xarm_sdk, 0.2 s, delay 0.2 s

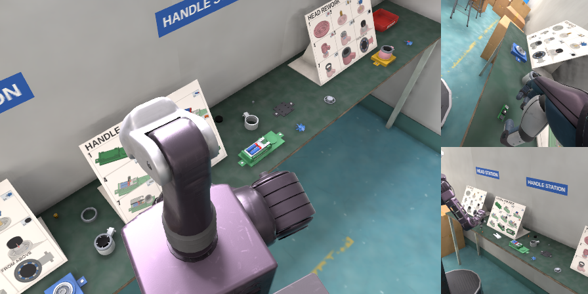R 352 36 32, 0 0 -100, 9 100 0, 26, tips 13 13 90, 13 65 91, 5 37 62, -8 33 55, -18 33 50. Base. Camera -155 56 1025, 56 -28 -78, -45 -89 0
arm.set_servo_cartesian([351.8, 36.0, 32.3, 179.8, 0.2, 174.6])
arm.set_gripper_position(272)
arm.move_thumb(12.9, 12.7, 90.2)
arm.move_index(13.2, 65.5, 91.3)
arm.move_middle(5.3, 36.8, 61.9)
arm.move_ring(-8.3, 33.4, 55.2)
arm.move_little(-18.2, 32.7, 49.5)
base.move(0.0, 0.0, 0.0)

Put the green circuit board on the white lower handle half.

arm.set_servo_cartesian([352.1, 37.4, 16.6, 179.7, 0.1, 174.5])
arm.move_index(13.2, 65.3, 91.2)
arm.move_middle(5.3, 36.8, 62.0)
arm.move_ring(-8.3, 33.3, 55.1)
arm.move_little(-18.0, 32.7, 49.1)
base.move(0.0, 0.1, 0.0)
